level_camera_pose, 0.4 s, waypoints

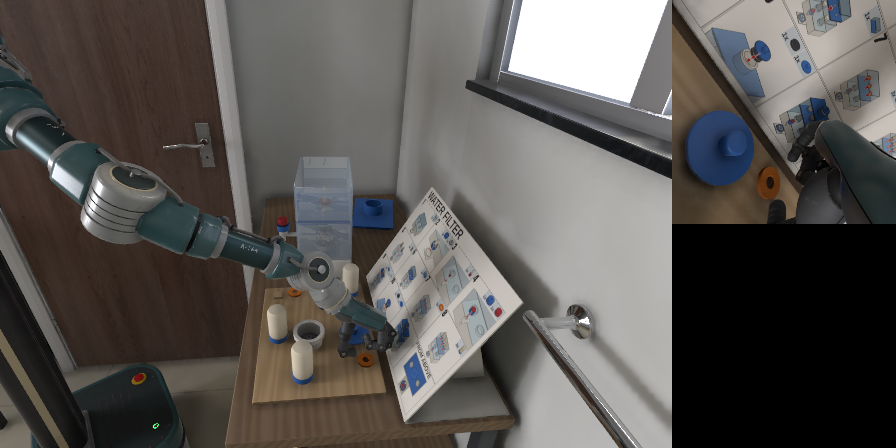R 65 602 535, 7 94 -33, 98 0 21, 28, tips 16 17 107, 16 77 108, 6 44 74, -10 40 66, -22 39 60. Base. Camera 628, 0 49 87, 100 0 0
R516650384507594467598500521028t500500500i500500500m500500500r500500500l500500500 B500500500

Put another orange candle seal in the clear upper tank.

R516656384507594467598500521028m500500499r500500499
